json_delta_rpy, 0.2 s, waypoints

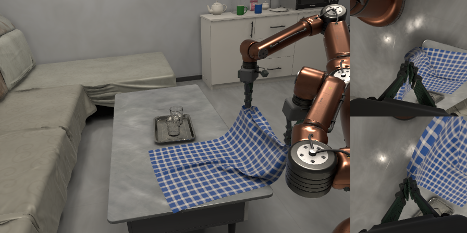R 422 -592 206, 0 1 -100, 68 73 0, 2. L 404 -235 206, 0 -28 -96, 100 -1 0, 2. Camera 939 637 786, -12 -89 -43, -98 16 -7

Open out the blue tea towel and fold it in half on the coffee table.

{"right": {"position": {"x": -34.9, "y": -2.2, "z": -36.6}, "rotation": {"roll": 2.0, "pitch": 2.6, "yaw": -1.2}, "grip": 0.00}, "left": {"position": {"x": -35.9, "y": -1.8, "z": -38.3}, "rotation": {"roll": 3.0, "pitch": 0.1, "yaw": -2.7}, "grip": 0.00}}
